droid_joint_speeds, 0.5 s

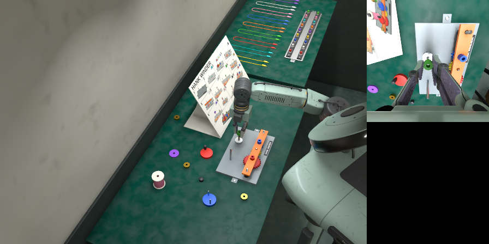R joints 70 99 -78 112 103 -98 -75, 660 -103 94, 0 1 -100, -89 -47 0, 19. Torso joints 602. Base. Camera -140 713 1361, 57 -38 -73, -60 -80 -6

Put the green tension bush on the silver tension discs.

[0.00, -0.01, -0.01, 0.01, -0.02, 0.01, 0.00, 1.00, 0.000, 0.000, 0.000, 0.000]
